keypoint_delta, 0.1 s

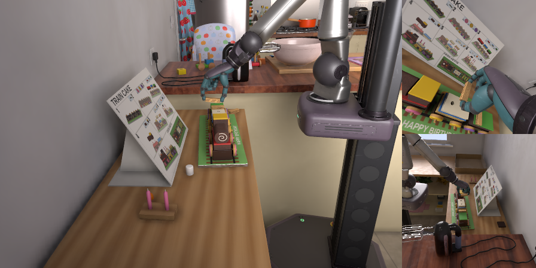R 31 332 1084, -12 99 0, -99 -12 8, 32, tips 14 14 124, 15 79 125, 6 44 69, -10 41 61, -21 40 55. Base. Camera 494, -2 40 92, 100 4 0

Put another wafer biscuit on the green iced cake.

R503512570492498504522504500t500505500i500495500m500500500r500500501l500500500 B500500500
